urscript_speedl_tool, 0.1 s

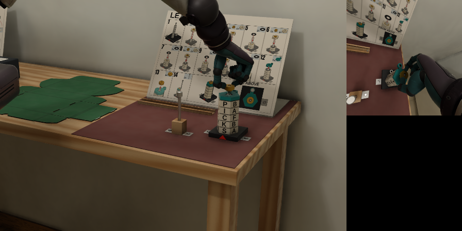R 145 339 1209, -4 100 3, 84 2 54, 11, tips 18 28 107, 18 64 108, 6 45 63, -10 43 56, -22 42 51. Base. Camera 465, 0 32 95, 100 -1 0

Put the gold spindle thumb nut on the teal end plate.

speedl(in_tool([0.000, 0.000, 0.000, 0.00, 0.00, 0.00]), a=5)
rq_move(216)
set_thumb([-0.004, -0.030, 0.006])
set_index([-0.004, 0.025, 0.001])
set_middle([0.000, 0.000, 0.000])
set_ring([0.000, 0.000, 0.000])
set_little([0.000, 0.000, 0.000])
set_base([0.000, 0.000, 0.00])
